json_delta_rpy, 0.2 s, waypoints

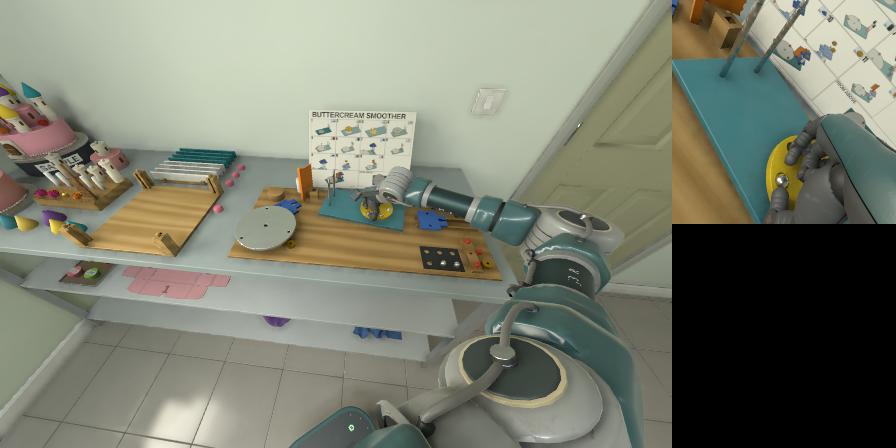R 559 -409 28, 3 -1 -100, 97 -25 3, 13, tips 17 27 106, 17 67 108, 7 43 72, -9 40 62, -22 40 56. Base. Head -29 46. Camera 123 -44 555, 61 -33 -72, -48 -88 0

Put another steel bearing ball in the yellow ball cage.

{"arm": {"position": {"x": -0.7, "y": -0.2, "z": 6.1}, "thumb": {"thumb_x": -0.1, "thumb_y": 0.0, "thumb_z": 0.0}, "index": {"index_x": 0.0, "index_y": 0.1, "index_z": -0.6}, "middle": {"middle_x": 0.0, "middle_y": 0.1, "middle_z": 2.1}, "ring": {"ring_x": 0.0, "ring_y": 0.5, "ring_z": 1.3}, "little": {"little_x": 0.1, "little_y": 0.2, "little_z": 1.5}}, "head": {"pan": 0.1, "tilt": 0.0}}
